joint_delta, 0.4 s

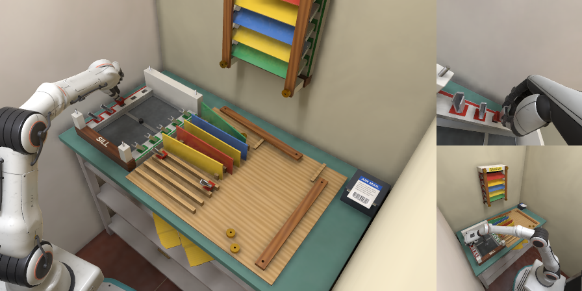R joints -12 24 87 36 33 -90, 772 235 109, 36 -3 -93, 54 82 18, 9, tips 22 51 176, 34 86 178, 8 77 175, -14 61 80, -31 59 72. Torso joints 347. Base. Camera -129 -638 1034, 64 28 -72, 42 -91 2

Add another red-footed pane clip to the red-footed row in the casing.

R497510490473498527491t504512497i498488496m500500500r500500500l501500501 B500500500
